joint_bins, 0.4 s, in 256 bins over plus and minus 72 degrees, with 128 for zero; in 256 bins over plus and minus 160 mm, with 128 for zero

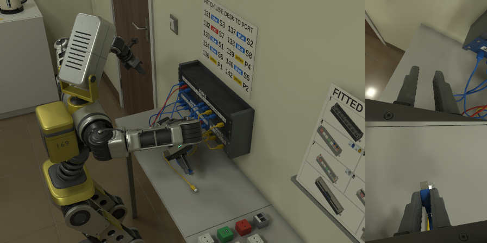R joints 96 22 -121 112 73 -102 -15, 391 -200 97, 19 -64 -74, -96 -29 0, 14. L joints 138 80 -116 132 79 -85 -117, 407 330 305, 56 13 -82, 23 -97 0, 23. Torso joints 378. Base. Camera -209 -1341 1245, 37 73 -57, 89 -45 0

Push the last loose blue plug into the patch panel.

149 111 134 143 138 131 119 0 128 128 128 128 128 128 128 53 128 128 128 128
